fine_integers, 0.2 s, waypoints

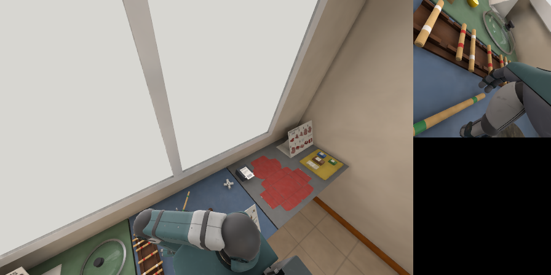R 261 251 33, 15 -8 -99, 45 89 0, 74, tips 15 2 124, 24 91 125, 7 91 125. Base. Camera 13 133 1166, 65 -35 -67, -48 -88 0
26108,25134,3274,6945,28951,-627,7375,1468,227,12441,2370,9082,12526,652,9122,12517,0,0,0

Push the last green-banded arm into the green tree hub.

25491,25830,2425,6678,29067,-575,7386,1470,192,12438,2366,9105,12524,648,9145,12518,8,1,-1
